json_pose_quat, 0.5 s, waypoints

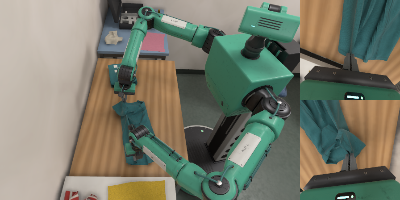R 598 -175 106, 9 -2 -100, 97 -23 9, 3. L 598 163 53, 8 0 -100, -100 1 -8, 2. Base. Camera 684 582 999, -20 -62 -76, -97 25 5
{"right": {"position": [0.598, -0.175, 0.106], "rotation": [0.036, 0.784, 0.620, 0.028], "gripper": 0.003}, "left": {"position": [0.598, 0.163, 0.053], "rotation": [0.030, -0.702, 0.711, -0.027], "gripper": 0.002}, "base": [0.000, 0.000, 0.000]}

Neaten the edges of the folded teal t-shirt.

{"right": {"position": [0.563, -0.172, 0.078], "rotation": [0.060, 0.798, 0.598, 0.044], "gripper": 0.001}, "left": {"position": [0.578, 0.164, 0.042], "rotation": [0.047, -0.702, 0.710, -0.047], "gripper": 0.000}}
